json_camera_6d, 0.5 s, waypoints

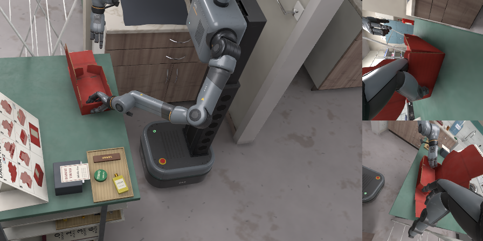R -414 -428 1998, -19 40 90, -4 91 -41, 79, tips 17 -11 123, 29 105 124, 6 65 117, -13 50 106. L -426 -58 1883, -79 49 36, 28 81 -51, 3, tips 17 -34 123, 24 -54 125, 6 -54 124, -13 -52 122. Base. Camera 1580, 20 -57 -79
{"right": {"position": [-0.414, -0.428, 1.998], "rotation": [0.980, 0.111, 0.163, -0.035, 0.911, -0.410], "gripper": 0.079, "thumb": [0.017, -0.011, 0.123], "index": [0.029, 0.105, 0.124], "middle": [0.006, 0.065, 0.117], "ring": [-0.013, 0.050, 0.106]}, "left": {"position": [-0.426, -0.058, 1.883], "rotation": [0.542, 0.307, 0.782, 0.277, 0.814, -0.511], "gripper": 0.003, "thumb": [0.017, -0.034, 0.123], "index": [0.024, -0.054, 0.125], "middle": [0.006, -0.054, 0.124], "ring": [-0.013, -0.052, 0.122]}, "base": [0.000, 0.000, 0.000]}

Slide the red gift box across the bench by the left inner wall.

{"right": {"position": [-0.414, -0.428, 1.998], "rotation": [0.980, 0.111, 0.162, -0.035, 0.911, -0.410], "gripper": 0.096, "thumb": [0.017, -0.013, 0.122], "index": [0.029, 0.106, 0.124], "middle": [0.006, 0.107, 0.125], "ring": [-0.018, 0.106, 0.121]}, "left": {"position": [-0.426, -0.058, 1.883], "rotation": [0.541, 0.307, 0.783, 0.276, 0.815, -0.510], "gripper": 0.000, "thumb": [0.020, -0.062, 0.112], "index": [0.023, -0.035, 0.116], "middle": [0.006, -0.048, 0.120], "ring": [-0.012, -0.047, 0.119]}, "base": [0.000, 0.000, 0.000]}
